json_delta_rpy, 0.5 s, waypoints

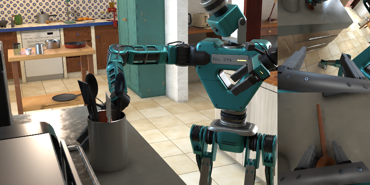R 611 -405 24, 54 -48 -69, -67 -75 0, 48. L 341 79 218, 4 -76 -65, -95 -24 22, 94. Camera 1663 364 575, -86 -44 -28, -44 90 -4

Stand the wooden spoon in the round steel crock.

{"right": {"position": {"x": 1.9, "y": -1.3, "z": -7.3}, "grip": 0.09}, "left": {"position": {"x": 0.0, "y": 0.1, "z": 0.0}}}
